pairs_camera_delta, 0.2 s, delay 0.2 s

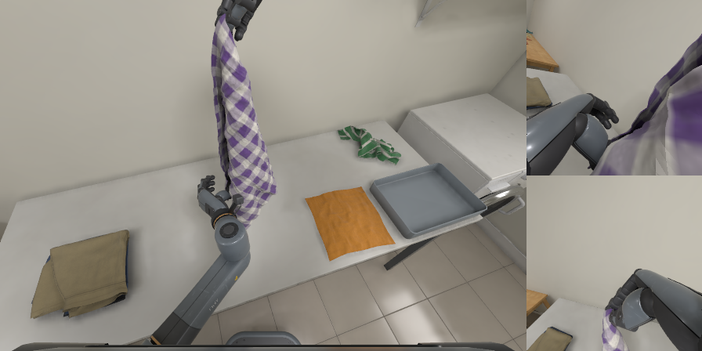R -61 -247 371, -62 63 47, -31 -75 59, 0, tips 14 40 124, 24 48 124, 6 50 126, -13 47 121. L -130 24 707, 22 -47 86, 97 20 -14, 47, tips 17 -15 124, 26 -78 124, 6 -78 124, -15 -78 121. Base. Head 0 52. Camera 1683, 0 -62 -78

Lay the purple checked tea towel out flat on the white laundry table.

R: position x=+0 y=+0 z=+0 thumb thumb_x=+7 thumb_y=+30 thumb_z=-14 index index_x=-2 index_y=-17 index_z=-8 middle middle_x=+0 middle_y=-12 middle_z=-6 ring ring_x=+0 ring_y=+0 ring_z=+0 | L: position x=+2 y=+5 z=+4 grip=-12 thumb thumb_x=+0 thumb_y=-7 thumb_z=+0 index index_x=+0 index_y=+6 index_z=+0 middle middle_x=+0 middle_y=+7 middle_z=+0 ring ring_x=+0 ring_y=+7 ring_z=+0 | base forward=+0 left=+0 turn_left=+0.0 | head pan=-0.1 tilt=+0.0
